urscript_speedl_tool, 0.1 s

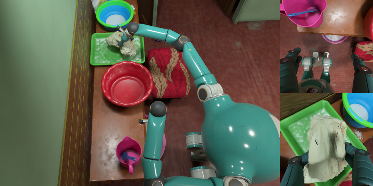R -121 1243 1058, -35 88 34, 51 -12 85, 40, tips 0 -23 146, 12 34 147, -12 34 147. L 77 1141 403, 0 100 0, -5 0 100, 126, tips 0 75 145, 12 -74 147, -12 -74 147. Camera 1382, 0 88 47, 100 0 0

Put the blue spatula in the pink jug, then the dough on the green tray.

speedl(in_tool([-0.026, -0.023, 0.135, 0.00, 0.00, 0.00]), a=5) # right
rq_move(205) # right
set_thumb([0.000, 0.000, 0.000]) # right
set_index([0.000, 0.000, 0.000]) # right
set_middle([0.000, 0.000, 0.000]) # right
speedl(in_tool([0.000, 0.000, 0.000, 0.00, 0.00, 0.00]), a=5) # left
rq_move(0) # left
set_thumb([0.000, 0.000, 0.000]) # left
set_index([0.000, 0.000, 0.000]) # left
set_middle([0.000, 0.000, 0.000]) # left
